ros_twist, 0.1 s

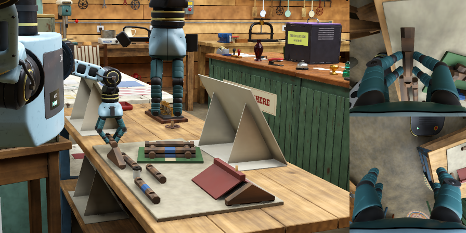R 375 -257 348, 0 0 -100, 0 100 0, 112, tips 19 -66 131, 19 66 131, -19 66 131, -19 -66 131. L 169 615 61, 0 0 -100, 96 28 0, 15, tips 19 16 129, 19 -16 130, -19 -15 130, -19 16 130. Base. Camera 384 -1210 516, 1 98 -20, 100 0 1

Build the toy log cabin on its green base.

right_twist: {linear: {x: 0.000, y: 0.000, z: 0.000}, angular: {x: 0.00, y: 0.00, z: 0.00}}
right_gripper: {position: 0.112}
right_thumb: {thumb_x: 0.000, thumb_y: 0.000, thumb_z: 0.000}
right_index: {index_x: 0.000, index_y: 0.000, index_z: 0.000}
right_middle: {middle_x: 0.000, middle_y: 0.000, middle_z: 0.000}
right_ring: {ring_x: 0.000, ring_y: 0.000, ring_z: 0.000}
left_twist: {linear: {x: 0.205, y: -0.063, z: 0.036}, angular: {x: 0.00, y: 0.02, z: -0.46}}
left_gripper: {position: 0.001}
left_thumb: {thumb_x: 0.000, thumb_y: 0.000, thumb_z: 0.000}
left_index: {index_x: 0.000, index_y: 0.000, index_z: 0.000}
left_middle: {middle_x: 0.000, middle_y: 0.000, middle_z: 0.000}
left_ring: {ring_x: 0.000, ring_y: 0.000, ring_z: 0.000}
cmd_vel: {linear: {x: 0.000, y: 0.000}, angular: {z: 0.00}}
